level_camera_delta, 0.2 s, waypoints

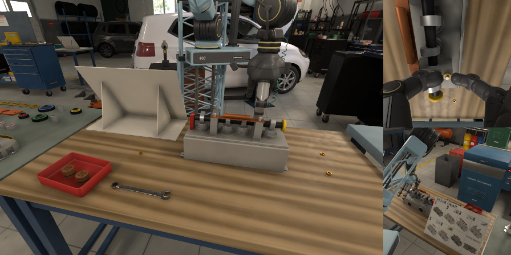R 215 234 558, 0 100 -1, 28 1 96, 13, tips 0 -19 158, 30 125 157, 0 17 160, -30 124 157. Base. Camera 394, 0 47 88, 100 0 0

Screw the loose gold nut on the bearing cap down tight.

R501501500500500500500t500500500i500500501m500500500r500499501 B500500500
